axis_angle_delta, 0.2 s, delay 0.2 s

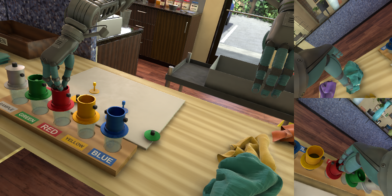R 672 -288 160, 0 0 -100, 100 -9 0, 5, tips 15 36 124, 24 55 126, 6 56 125, -10 43 56. L 596 207 323, 0 0 -100, -100 0 0, 96, tips 15 12 123, 21 -106 124, 4 -106 125, -13 -107 122. Camera 1085 153 471, -81 -32 -49, -44 88 15

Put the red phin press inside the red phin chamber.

right position: 0.0 0.0 0.0; gripper: 1.2; thumb: 0.0 -0.3 0.0; index: 0.0 0.5 0.0; middle: 0.0 0.4 0.0; ring: 0.0 0.0 0.1
left position: 0.0 0.0 0.0
